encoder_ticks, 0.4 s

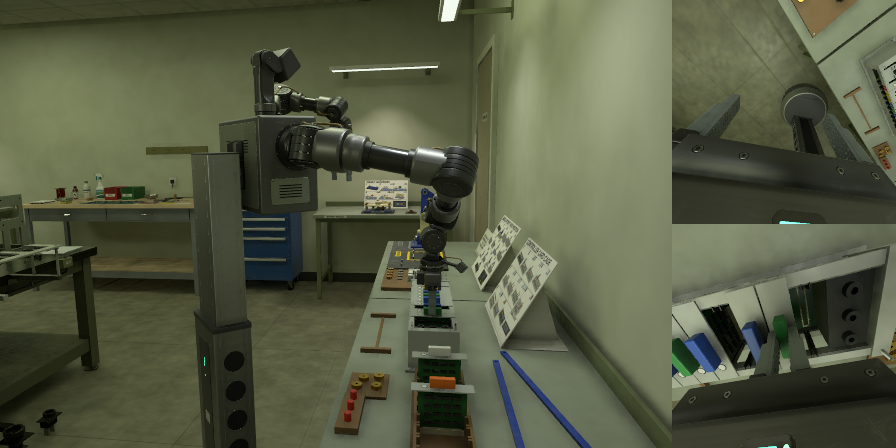R joints 78 51 -117 110 -57 -19 4, 406 -354 129, 0 0 -100, -62 -78 0, 13. L joints 132 39 -131 100 -73 29 144, 520 362 478, 0 0 -100, 0 -100 0, 110. Torso joints 921. Base. Camera -549 -1491 605, 48 86 -15, 87 -49 -2
2935,2626,719,3295,1395,1835,2091,13,3555,2497,557,3191,1215,2377,3682,110,921,0,0,2048

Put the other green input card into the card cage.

2934,2626,719,3295,1396,1834,2090,28,3554,2498,557,3192,1216,2376,3683,110,921,0,0,2048
